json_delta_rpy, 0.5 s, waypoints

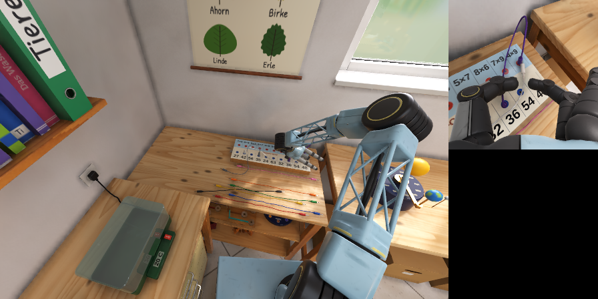R 813 -224 99, 38 -61 -70, -75 -64 16, 17, tips 0 -21 158, 30 124 157, 0 19 160, -30 122 159. Base. Camera 21 207 933, 70 4 -72, 5 -100 0

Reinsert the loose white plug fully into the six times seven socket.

{"arm": {"position": {"x": 22.5, "y": -40.1, "z": -49.7}, "rotation": {"roll": -0.1, "pitch": 0.1, "yaw": 5.9}, "thumb": {"thumb_x": 0.0, "thumb_y": 0.1, "thumb_z": 0.1}, "index": {"index_x": 0.0, "index_y": 0.6, "index_z": -0.5}, "middle": {"middle_x": 0.0, "middle_y": 0.3, "middle_z": -0.3}, "ring": {"ring_x": 0.0, "ring_y": 3.8, "ring_z": -3.7}}, "base": {"forward": 0.1, "left": 0.0, "turn_left": 0.0}}
